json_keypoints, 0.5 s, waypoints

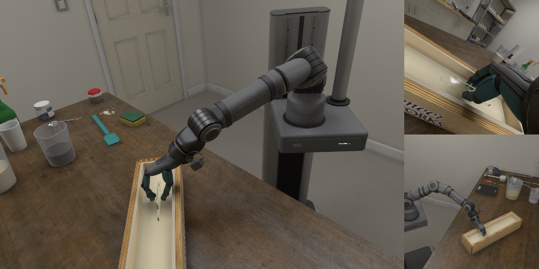R 506 -456 79, 23 -12 -97, 1 -99 12, 13, tips 13 26 104, 18 52 105, 3 52 105. Camera 1037 -270 592, -84 -10 -53, -6 99 -8
{"arm": {"points": [479.3, -442.1, 195.1, 506.3, -440.0, 77.0, 506.7, -472.8, 81.1], "thumb": [12.5, 26.4, 104.4], "index": [17.9, 52.2, 105.2], "middle": [3.4, 51.9, 105.0]}}

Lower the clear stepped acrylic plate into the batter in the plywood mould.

{"arm": {"points": [479.9, -441.1, 252.9, 506.7, -426.6, 133.2, 507.4, -484.2, 140.5], "thumb": [12.5, 11.9, 104.4], "index": [18.0, 65.9, 105.3], "middle": [3.4, 66.6, 105.0]}}
